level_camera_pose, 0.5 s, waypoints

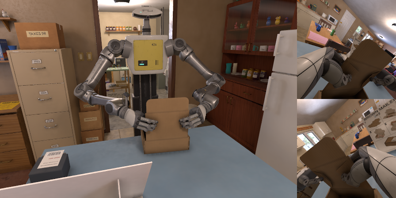R 22 367 763, 93 34 10, 12 -3 -99, 6, tips 17 40 133, 24 61 134, 6 62 134, -11 62 131. L 157 368 780, -93 34 -12, -12 4 99, 5, tips 17 -40 132, 24 -61 134, 7 -61 134, -11 -60 130. Base. Camera 542, -1 31 95, 100 2 0
R505592441593534510512497401006t500500500i500500500m500500500r500500500 L539592445407534488488504599005t500500500i500500500m500500500r500500500 B500500500

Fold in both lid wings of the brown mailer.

R505594449595532498511463408000t498508498i499493498m500496499r500498499 L538594453408532476489538592000t497497499i500502499m500501500r500501499
